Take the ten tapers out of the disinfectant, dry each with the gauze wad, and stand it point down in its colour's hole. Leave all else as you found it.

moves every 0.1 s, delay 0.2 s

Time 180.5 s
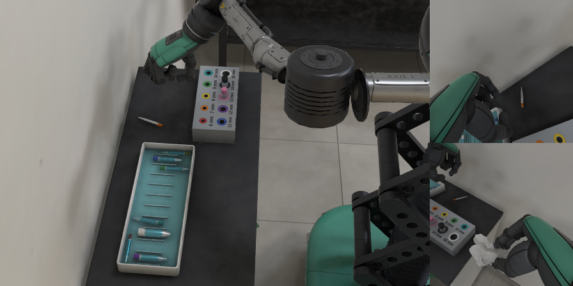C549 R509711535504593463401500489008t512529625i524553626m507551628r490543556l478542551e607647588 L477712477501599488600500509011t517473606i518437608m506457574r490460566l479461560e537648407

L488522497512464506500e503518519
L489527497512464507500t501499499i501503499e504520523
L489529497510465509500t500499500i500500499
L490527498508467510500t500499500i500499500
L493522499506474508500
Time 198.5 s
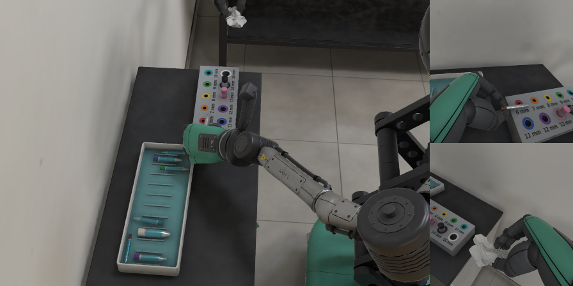C549 R508711535504593463401500489008t512529626i524553626m507551628r490543556l478542551e607648588 L495729459505570571600500493000t515460624i516444625m507456565r490459557l479459552e560667356

L501495500
L501492500t502488496m500500499r500498499l500499499
L500488500499500500500
L500483500498501500500
L500480503493504501500
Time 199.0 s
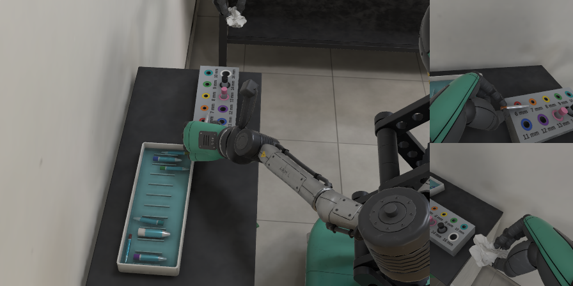C549 R508711535504593463401500489008t512529626i524553626m507551628r490543556l478542551e607648588 L495727459505570571600500493000t515460624i516444625m507455563r490457556l478458551e561666356

L501480506485509502500
L502480509477514505500e479461516
L503482509472517507500e478459521
L504483510470518509500e480463524
L505484511470518512500e482470526
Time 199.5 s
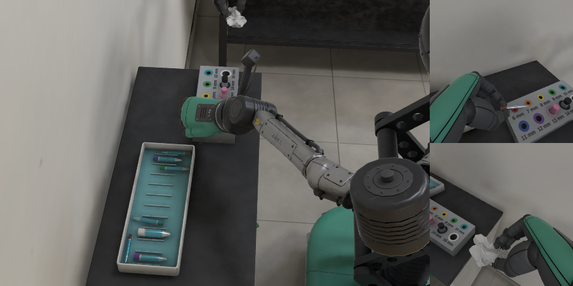C549 R508711535504593463401500489008t512529626i524553626m507551628r490543556l478542551e607648588 L496718461509586550598502478000t515461624i516444625m507455563r490457556l478458551e555653358

L505484511471518514500e484472528
L505487510472518516500
L506489509474518518500
L507493509475518519500
L507495508477517521500
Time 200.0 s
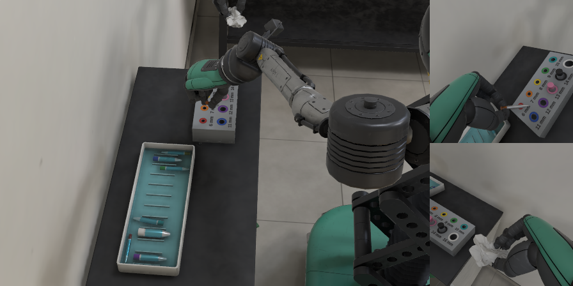C549 R508711535504593463401500489008t512529626i524553626m507551628r490543556l478542551e607648588 L497711464494600499585505447000t515461624i516444625m507455563r490457556l478458551e546638372

L507495508478517522500e493487524
L507497507481518523500e495489520
L506497507484519523500e497491514
Re499498500 L505499508489523520500e499498505
L503500511494527514500e503498492
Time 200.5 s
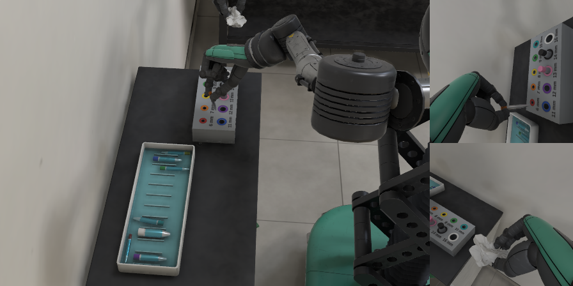C549 R508711535504593463401500489008t512529626i524553626m507551628r490543556l478542551e607647588 L499708466452583472561508421000t515461624i516444625m507455563r490457556l478458551e542631383

R499497499e500495500 L500500514498532508500
L499504515499534502500
L497502514500531501500
L499508510501524499500
L499512506501515499500
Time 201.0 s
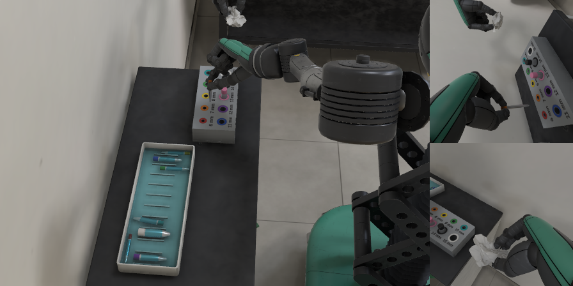C549 R508711535504593463401500489008t512529626i524553626m507551628r490543556l478542551e607647588 L499708474429570498511508401000t515461624i516444625m507455563r490457556l478458551e544629380

L499514503
L500513500
L500510499
L500505500
L500502500
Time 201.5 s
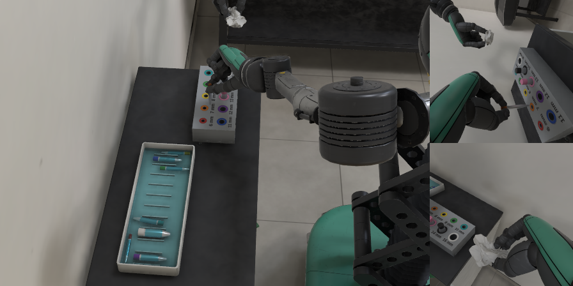C549 R508711535504593463401500489008t512529626i524553626m507551628r490543556l478542551e607647588 L499714477430571511493509401000t515461624i516444625m507455563r490457556l478458551e544635377

Lt503488496
hold
hold
L500500499
L498501499501501499500
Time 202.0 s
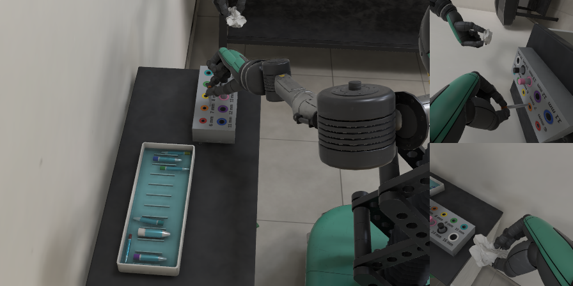C549 R508711535504593463401500489008t512529626i524553626m507551628r490543556l478542551e607647588 L498715477430571511493509401000t516461624i516444625m507455563r490457556l478458551e544637377

L496502499
L495502499501500499500
L496502500501500499500
L496502501
L496502502
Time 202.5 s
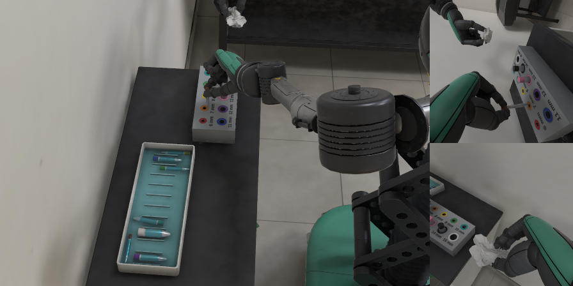C549 R508711535504593463401500489008t512529626i524553626m507551628r490543556l478542551e607647588 L497716477431572513493511401000t516461624i516444625m507455563r490457556l478458551e544638377

L496502503
L497502502
L498503501
L499504500
L500504500
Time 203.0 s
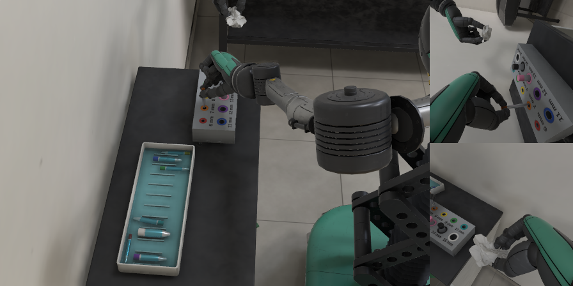C549 R508711535504593463401500489008t512529626i524553626m507551628r490543556l478542551e607647588 L495717478432572513492511401000t516461624i516444625m507455563r490457556l478458551e543639378

L501504500
L501505499
L501506499
L501506499
L501506499
